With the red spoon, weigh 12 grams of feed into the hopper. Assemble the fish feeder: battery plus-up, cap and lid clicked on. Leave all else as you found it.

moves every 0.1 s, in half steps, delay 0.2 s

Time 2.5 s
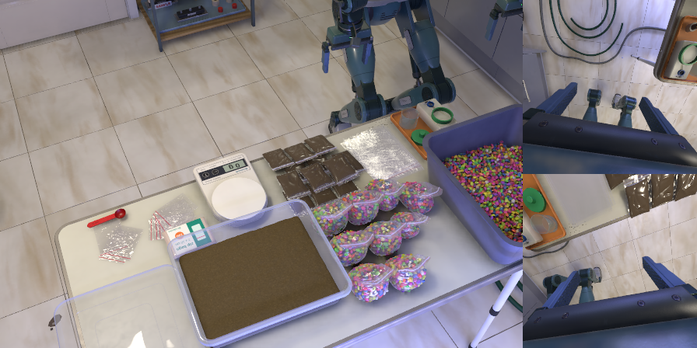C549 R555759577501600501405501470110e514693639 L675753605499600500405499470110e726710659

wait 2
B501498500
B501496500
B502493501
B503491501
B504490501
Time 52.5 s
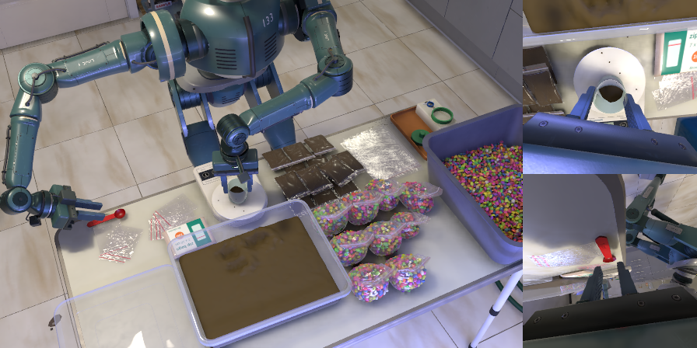C549 R391796478575559530464500593027e356729528 L479787488500600500400500493051e541727530

R479448501 L563486530500494500500
R486468502 L584492542500494500500
R493486502 L595496547501492498500
R497496500 L599498548503490500500
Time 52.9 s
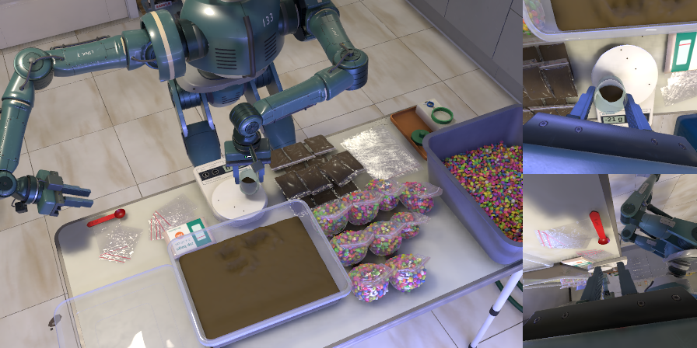C549 R387781478575559530463500593027e356719530 L489782493500600499400499491051e551724532

L602498551503492500500
L602496551503492500500
L602496551501492498500
L602496551500492500500
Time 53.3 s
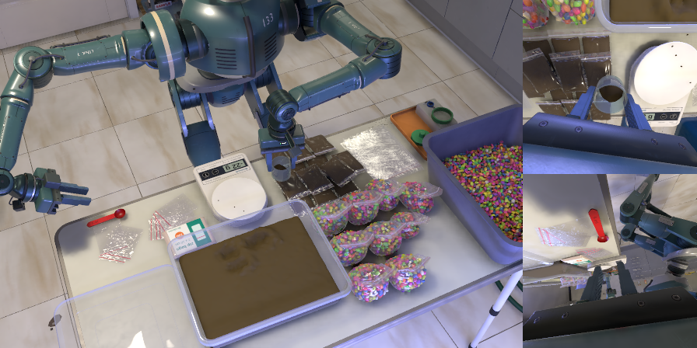C549 R386780478575559530463500593027e356718530 L510781504500600500401500484051e572723541

L601498549500490500500
L601496549501490498500
L601496549503492500500e564494591
L601496549503492500500
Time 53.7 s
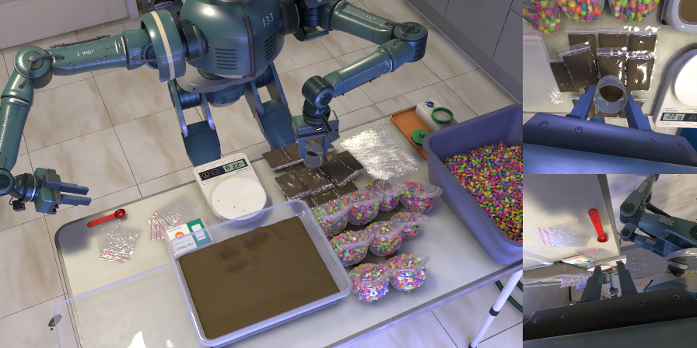C549 R386780478575559530463500593027e356718530 L532781514499600499403499478051e591723557

L601496549500492500500
L601496549500492500500
L601496549501492498500
R500500500 L599496548501492498500
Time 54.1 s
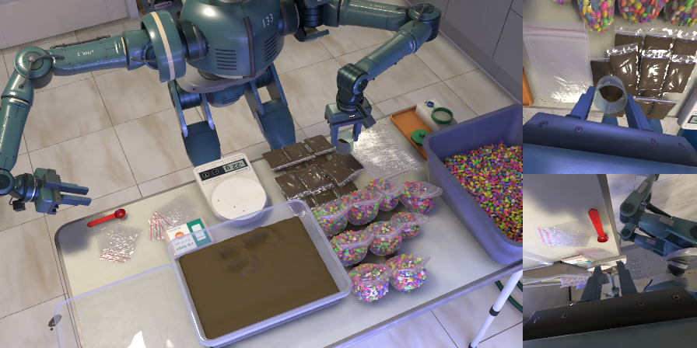C549 R386780478575559530463500593027e356718530 L551780524499600500404499473051e603723578

L601496549501490498500
L601496549501490498500
L599496548500492500500
L599496548500492500500
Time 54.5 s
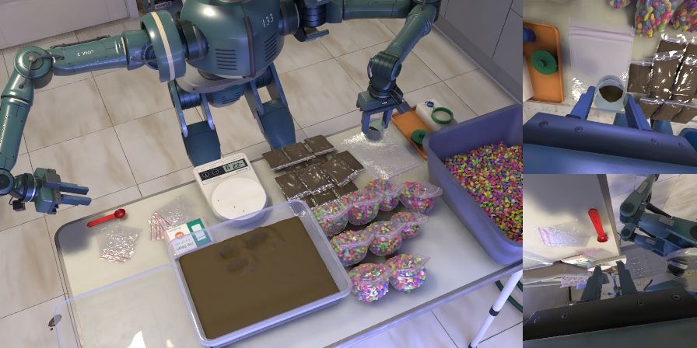C549 R386780478575559530463500593027e356718530 L576779536500600500406500465051e609725601

L601498549501492498500
L601498549501492498500
L601496549500492500500
L599496548500490500500
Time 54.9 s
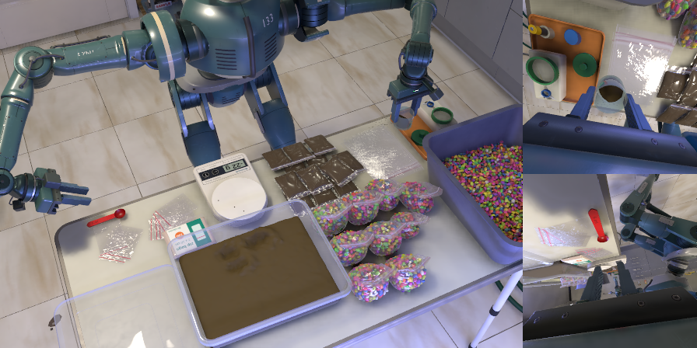C549 R386780478575559530463500593027e356718530 L597778546500600500408500460051e608727619

L598496547501490498500
L592498545501492498500
L573502536501494498500
L550508523
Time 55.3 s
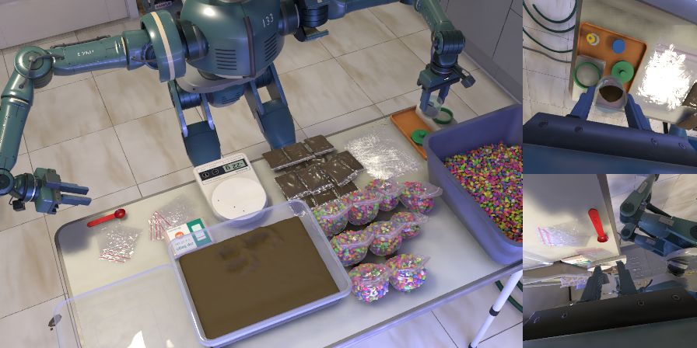C549 R386780478575559530463500593027e356718530 L616777556499600500411499455051e606728630

L524518511
L508524503500498500500
L500518500
L500508500
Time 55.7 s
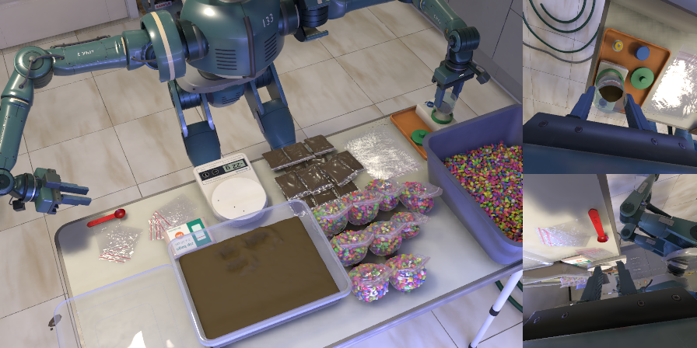C549 R386780478575559530463500593027e356718530 L628779561500600500412500452051e605729633

hold
hold
L498500499
hold
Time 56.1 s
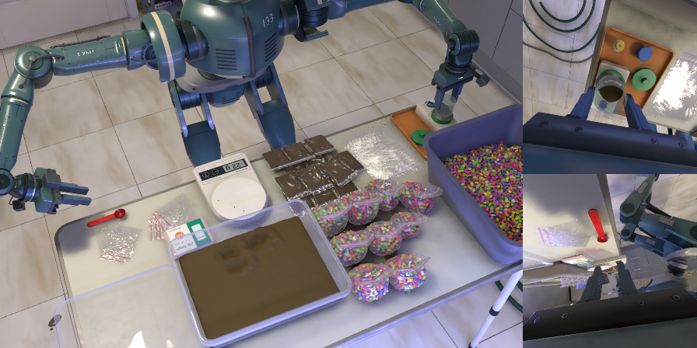C549 R386780478575559530463500593027e356718530 L628782562500600500413500451051e605729633

L500502500
L500504500
L500508500
L500508500
L500510500
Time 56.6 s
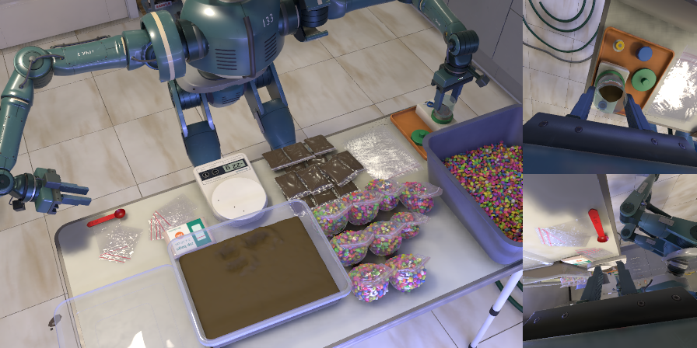C549 R386780478575559530463500593027e356718530 L628782561500600500413500451051e605729633

L500510500
L500510500
L500508500
L500508500
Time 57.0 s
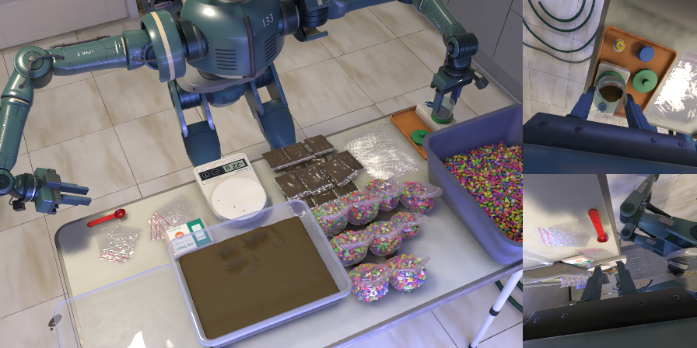C549 R386780478575559530463500593027e356718530 L628784561500600500413500451051e605729633

L500510500
L500510500
L500508500
L500508500
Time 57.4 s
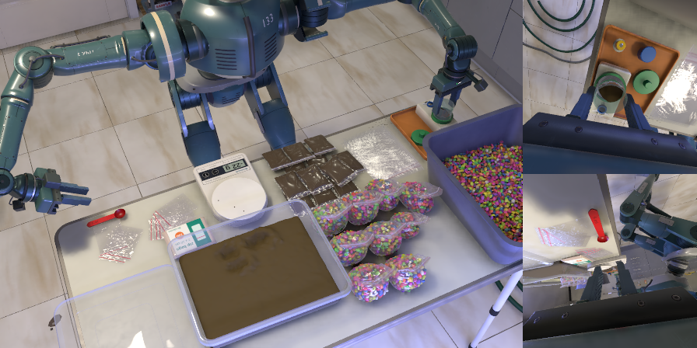C549 R386780478575559530463500593027e356718530 L628786561500600500413500451051e605729633

hold
hold
hold
hold
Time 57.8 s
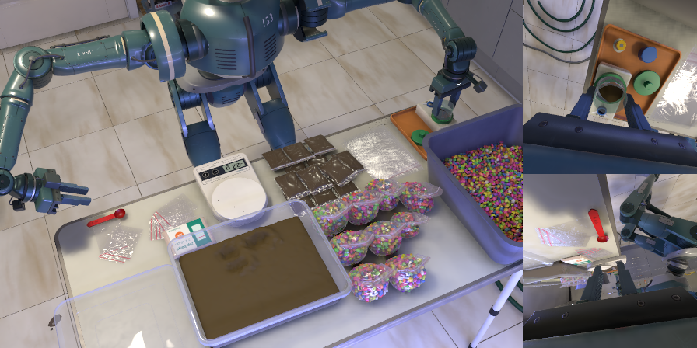C549 R386780478575559530463500593027e356718530 L628787561500600500413500451051e605729633

hold
L500502500500500500511
hold
L500500500
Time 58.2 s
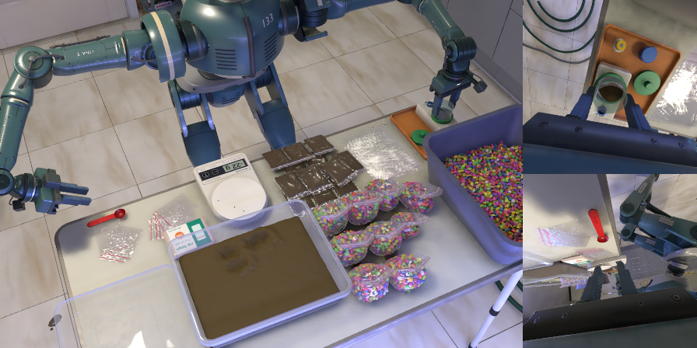C549 R386780478575559530463500593027e356718530 L628787561500600500413500451051e605729633

L500496500
L500486500
L501476498
L503470492498500499500
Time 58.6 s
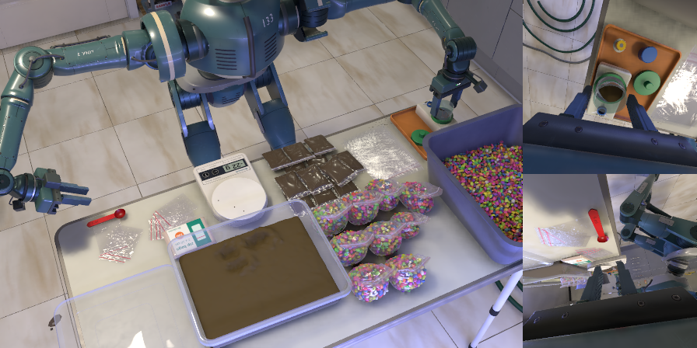C549 R386780478575559530463500593027e356718530 L628787561500600500413500451062e605729633

L508472483494500498500
L516492469488500493500
L527512455481500488500
L532524444477500487500
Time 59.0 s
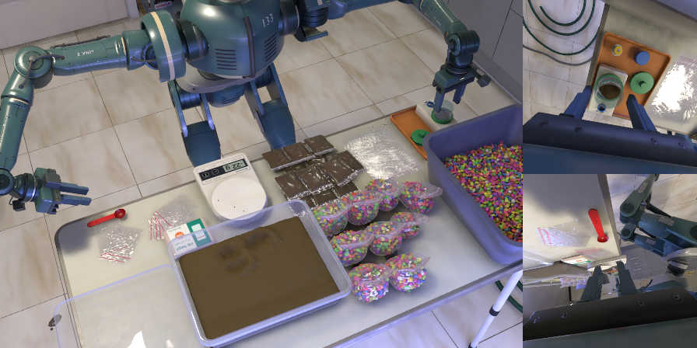C549 R386780478575559530463500593027e356718530 L629781559501600497413500451062e605729632

L532526441477502487500
L525520454483502489500
L517512471488500493500
L508506486
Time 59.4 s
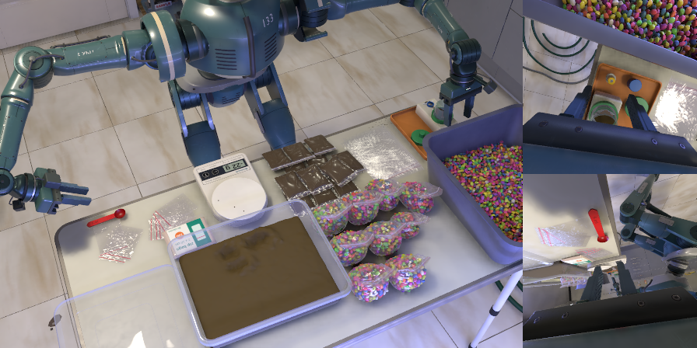C549 R386780478575559530463500593027e356718530 L635786547510598481412500452062e606729629

hold
L500500500498500499500
hold
hold
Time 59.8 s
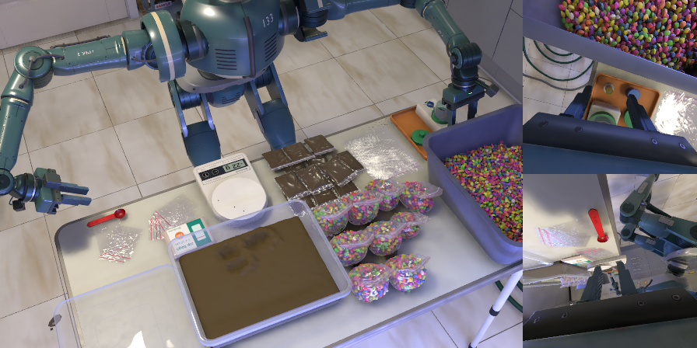C549 R386780478575559530463500593027e356718530 L637787545512597478412500452062e606730628

L499510502
L499520502
L499524502
L500520500
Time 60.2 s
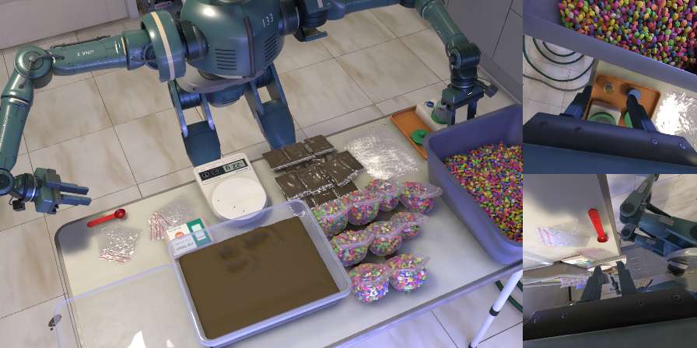C549 R386780478575559530463500593027e356718530 L637788545513597477412500452062e606730628

L500512500
hold
hold
L500500500500500500460
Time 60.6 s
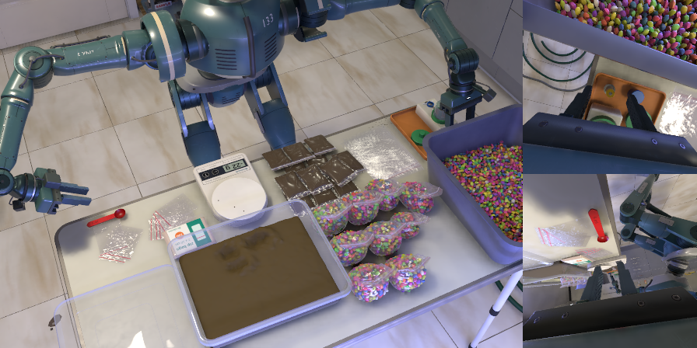C549 R386780478575559530463500593027e356718530 L637792545513597477412500452062e606730628

L500500500500500500460
L500500500500500500460
L500500500500500500460
L500500500500500500466
hold
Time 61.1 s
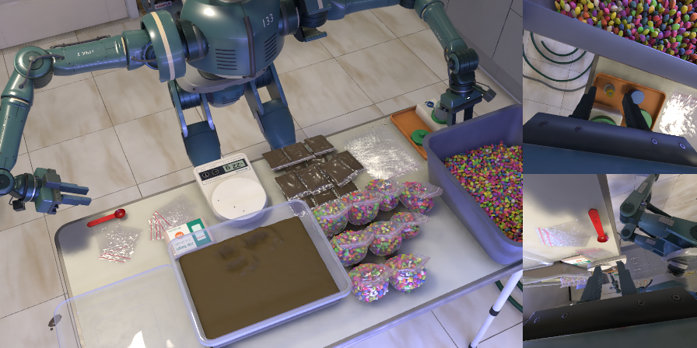C549 R386780478575559530463500593027e356718530 L637792545513597477412500452042e606730628

hold
hold
hold
hold
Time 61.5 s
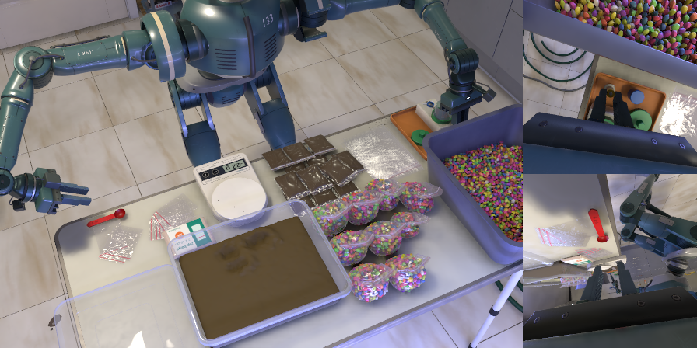C549 R386780478575559530463500593027e356718530 L637792545513597477412500452013e606730628

L500500500500500500495
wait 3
L500498500
L500486500
L500470500
L500446500
L500426500
L496418509
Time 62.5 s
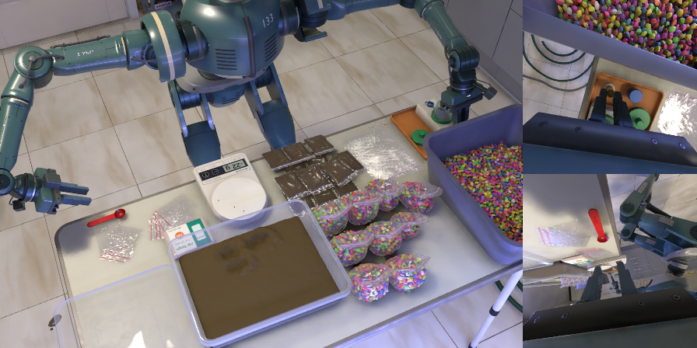C549 R386780478575559530463500593027e356718530 L637789545513596477412500452013e606730629

L489424521
L478446546
L467470566
L460488582e466506580
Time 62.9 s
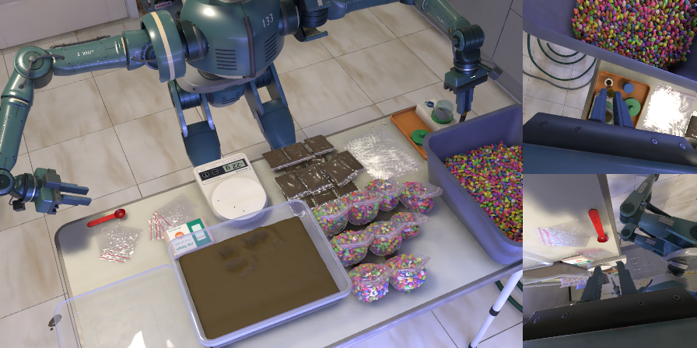C549 R386780478575559530463500593027e356718530 L636773547513596477412500452013e605728631

Re500500500 L455498589e457512583
L457504583
L463508568500500503500
L475526546
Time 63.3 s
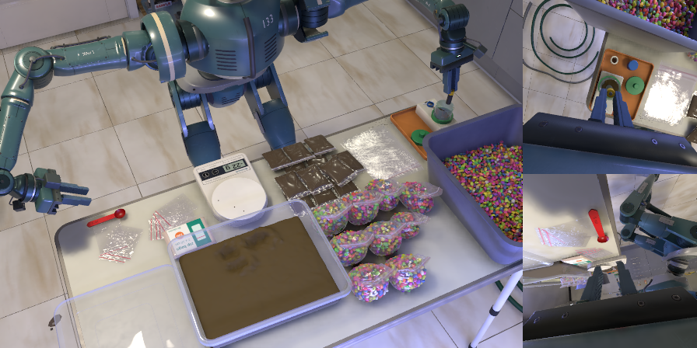C549 R386780478575559530463500593027e356718530 L628769564513596477412501452013e598729647

L488542526
L494542511
L498532503
L500518500
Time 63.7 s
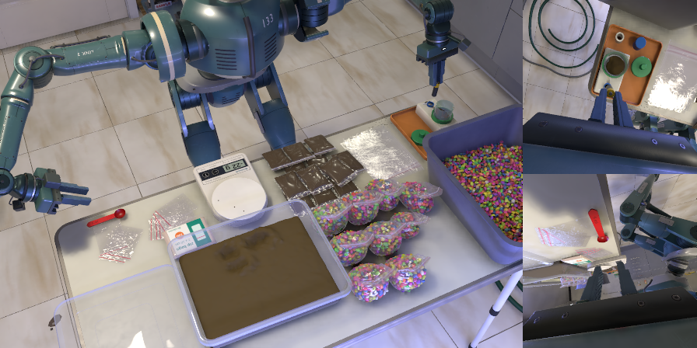C549 R386780478575559530463500593027e356718530 L622774574512597477412500452013e591730657

hold
L500502500
hold
hold
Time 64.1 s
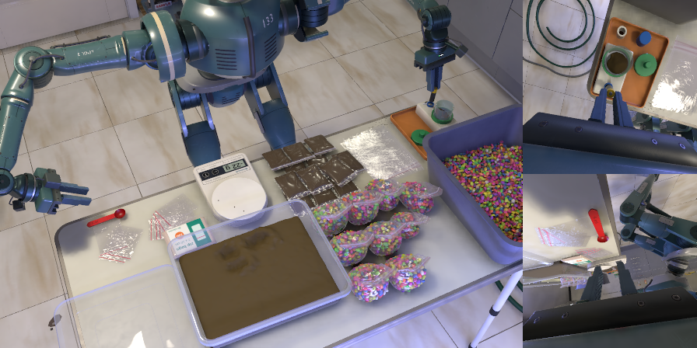C549 R386780478575559530463500593027e356718530 L622779575512597477412500452013e590730658

hold
L502502501
L500506503
L500508503
L499510502
L500510500
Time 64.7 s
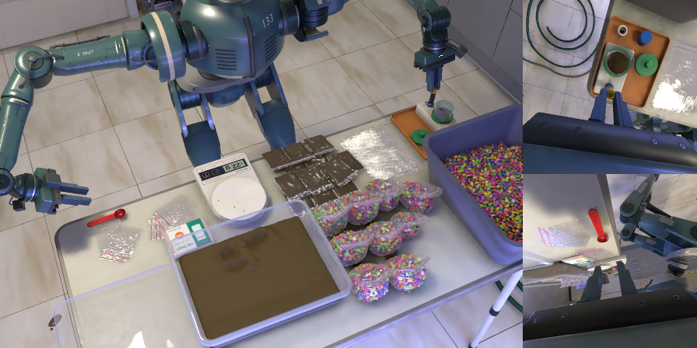C549 R386780478575559530463500593027e356718530 L622780575512597477412500452013e590730658

L500510500e500508497
L500510500
L500510500
L500512500
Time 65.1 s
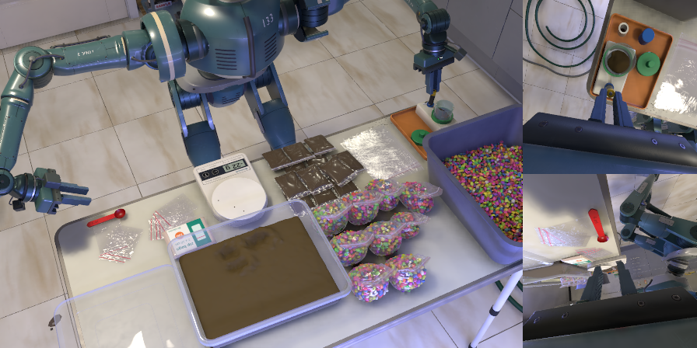C549 R386780478575559530463500593027e356718530 L622782575512597477412500452013e590730658

L500512500
L500510500
L500510500
L500510500
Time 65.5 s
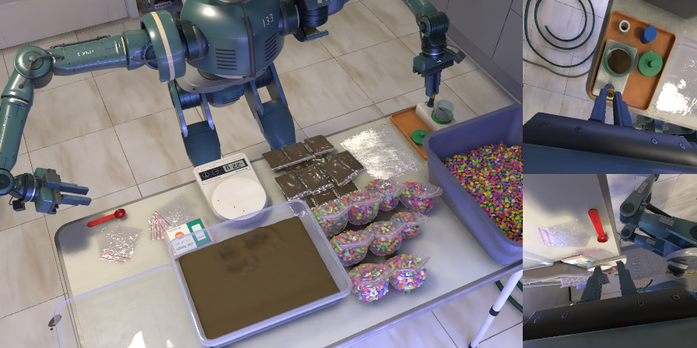C549 R386780478575559530463500593027e356718530 L622784575512597477412500452013e590730659

L500510500
L500510500
L500512500
L500512500
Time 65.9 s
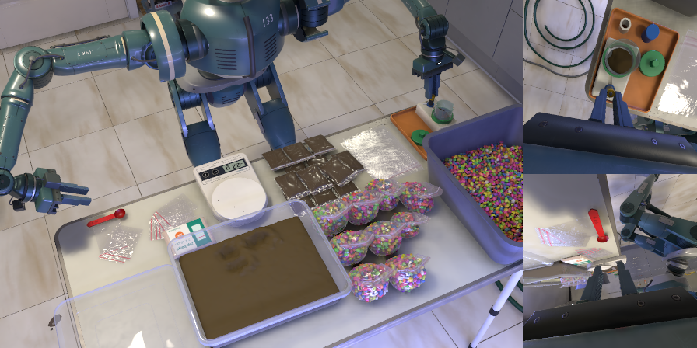C549 R386780478575559530463500593027e356718530 L622786575512597477412500452013e590730658

L500510500
L500510500
L500510500
L500510500
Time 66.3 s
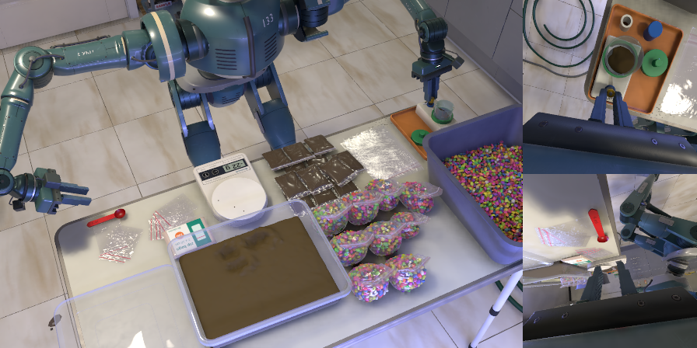C549 R386780478575559530463500593027e356718530 L622789575512597477412500452013e590730658

L499510502
L499508502
hold
hold
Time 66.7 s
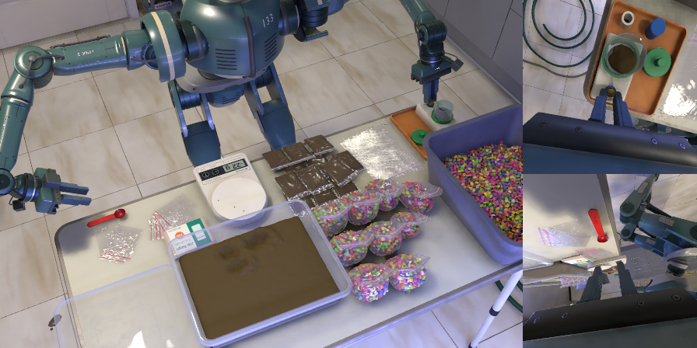C549 R386780478575559530463500593027e356718530 L622791575512597477412500452013e590730658

L500500500
hold
L500500500500500500511
hold
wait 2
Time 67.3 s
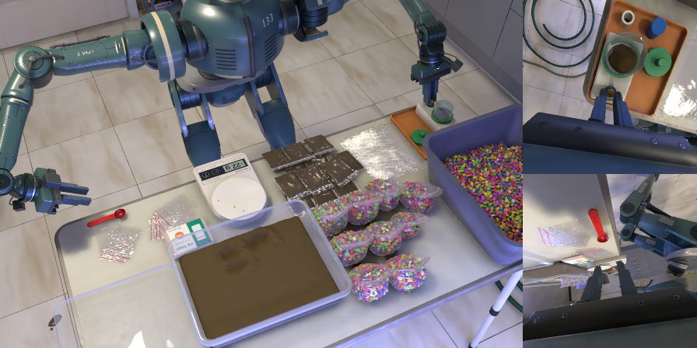C549 R386780478575559530463500593027e356718530 L622791575512597477412500452013e590730658

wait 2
L500492500
L500478500
L500458497
L500438493500502500500e504506495
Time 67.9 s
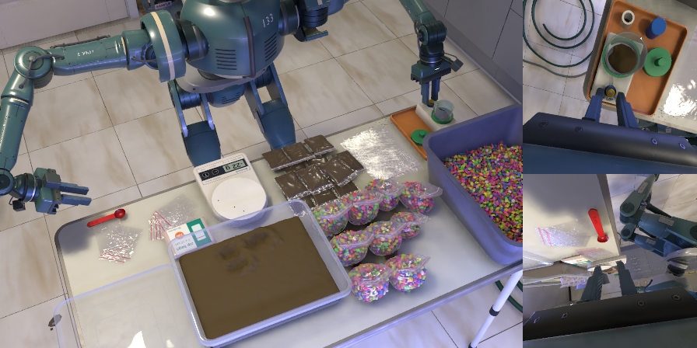C549 R386780478575559530463500593027e356718530 L622791575512597477412500452024e590730658

L503438477500504500520e516504482
L505454451500508500500e533502457
L505476424500512500500
L507492402500514500500
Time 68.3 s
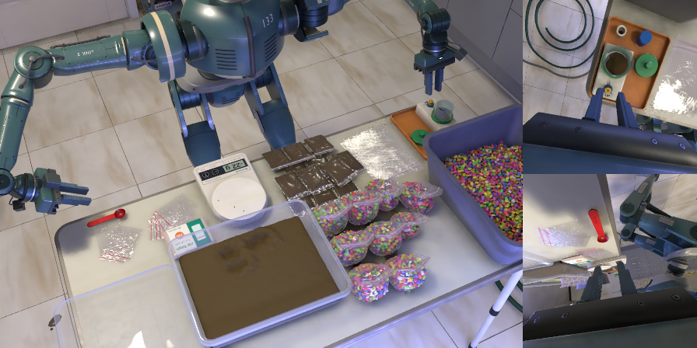C549 R386780478575559530463500593027e356718530 L622779573512596477412500453024e591730657

L506510396500514500500
L507528402500514500500
L506550419501512498500
L505570441
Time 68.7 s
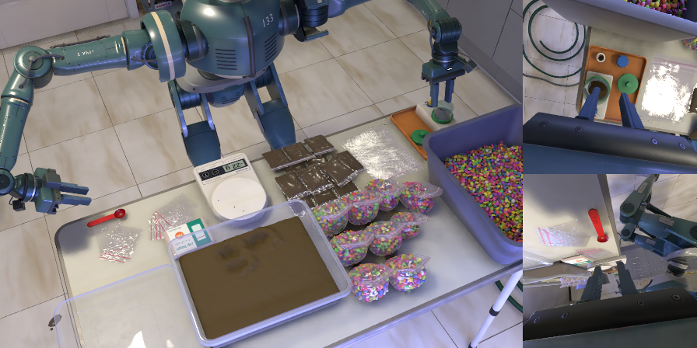C549 R386780478575559530463500593027e356718530 L623777554509597476408499462040e602729640

L504570462498504499500
L503554480
L500530490
hold
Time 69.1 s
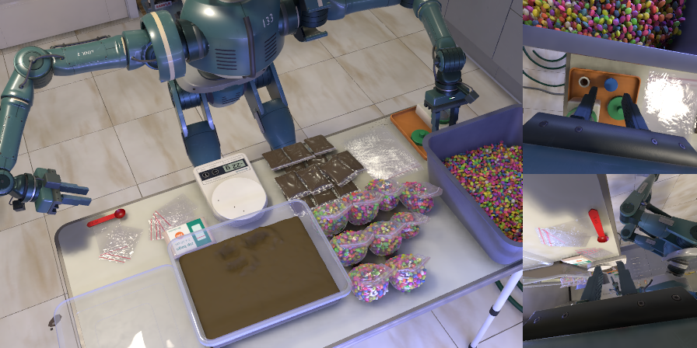C549 R386780478575559530463500593027e356718530 L624790540508597476405500467044e607730627

L500502500
hold
hold
L500512500
L500524500
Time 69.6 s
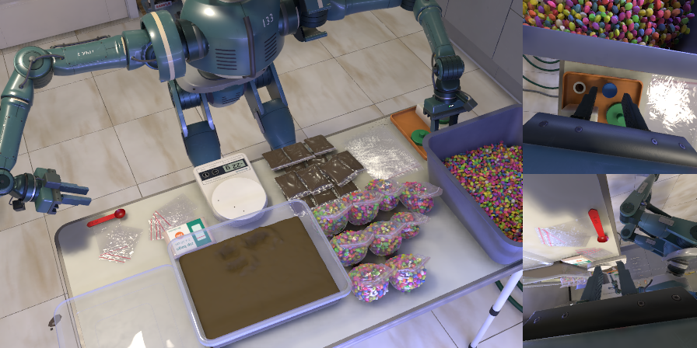C549 R386780478575559530463500593027e356718530 L624794539509597475405500468044e607730626

L501526498
L501522498
L500514500
hold
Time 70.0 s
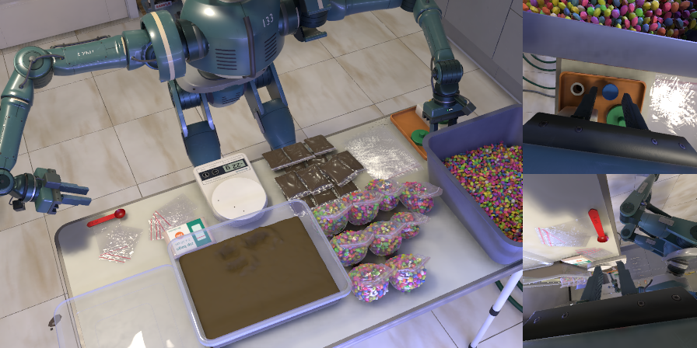C549 R386780478575559530463500593027e356718530 L624798539509597476405500468044e607731625

hold
L500498500500500500460
L500498500500500500460
L500500500500500500460
